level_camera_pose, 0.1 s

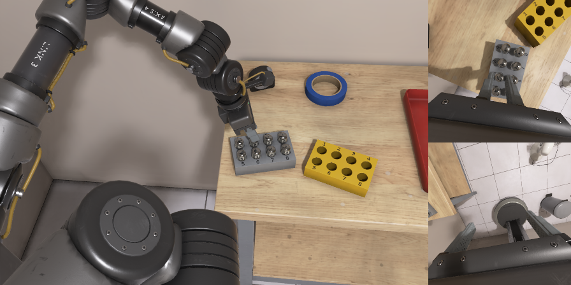R -36 553 135, 0 100 0, -12 0 -99, 110. L 44 798 638, 34 94 4, 12 0 -99, 25. Camera 882, -5 79 61, 100 6 0
R491638284500600500488500401110 L511700410534594504512500401025

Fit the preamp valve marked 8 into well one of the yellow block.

L511700409
